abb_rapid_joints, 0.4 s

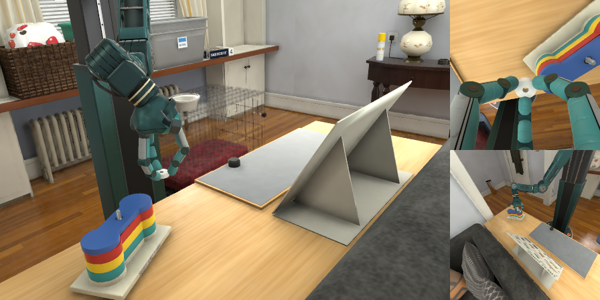R joints 45 27 78 42 -102 99, 448 -262 163, 0 1 -100, -69 -72 -1, 23, tips 0 -19 152, 17 10 151, -18 10 152. Torso joints 752. Base. Camera 1026 -680 490, -63 67 -38, 74 67 -5
MoveAbsJ [44.7,27.1,78.1,41.5,-102.4,99.3], vmax, fine, tool0;
g_MoveTo 23.3;
Set_thumb [0.0,-19.0,151.8];
Set_index [17.5,10.1,151.5];
Set_middle [-18.0,10.4,151.6];
Set_torso [752.0];
Set_base [0.0,0.0,0.0];

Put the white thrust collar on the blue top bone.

MoveAbsJ [52.3,37.0,64.4,39.7,-93.0,103.8], vmax, fine, tool0;
g_MoveTo 8.6;
Set_thumb [0.0,-11.1,147.8];
Set_index [6.7,3.8,145.7];
Set_middle [-7.0,3.4,145.8];
